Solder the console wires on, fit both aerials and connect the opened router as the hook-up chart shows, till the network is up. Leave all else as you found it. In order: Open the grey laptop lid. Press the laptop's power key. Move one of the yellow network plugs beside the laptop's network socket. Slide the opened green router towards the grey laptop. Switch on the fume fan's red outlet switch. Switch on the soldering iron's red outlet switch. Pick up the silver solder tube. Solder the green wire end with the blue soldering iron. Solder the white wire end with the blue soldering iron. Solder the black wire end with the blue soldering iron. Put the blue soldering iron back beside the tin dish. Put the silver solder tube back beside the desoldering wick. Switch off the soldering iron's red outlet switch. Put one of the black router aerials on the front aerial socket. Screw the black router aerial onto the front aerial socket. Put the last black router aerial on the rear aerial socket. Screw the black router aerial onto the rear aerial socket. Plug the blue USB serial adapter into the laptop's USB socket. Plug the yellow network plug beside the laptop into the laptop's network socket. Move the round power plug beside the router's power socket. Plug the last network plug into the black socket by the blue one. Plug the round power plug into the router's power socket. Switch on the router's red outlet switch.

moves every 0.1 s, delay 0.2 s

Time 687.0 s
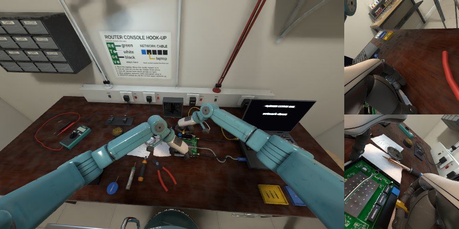C547 R518640348499600496404500528003t516532606i518560609m506539565e580580288 L510638313500600500404500528048t514486625i521423626m504422625e430595283 E503547

Rt502498501i500503500
R500499500t501501501m500502504 L500499500
R500492500e505494503 L499495495500503500500
R500483501m500501502 L497489489500505500500
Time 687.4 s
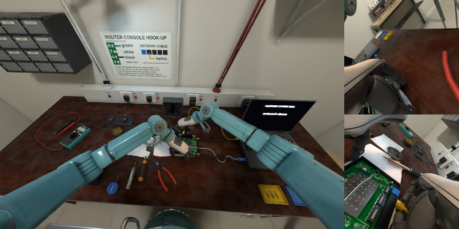C547 R518640348499600496404500528014t517526606i517568608m506542572e580580288 L510638313500600500404500528048t514486625i521423626m504422625e430595283 E503547

R499478502500505500500 L491485487500505500500
R496477504500510500500 L484482490500504500500
R493486507500517499500 L476481495499503500500
R489495510501524499500 L471480499
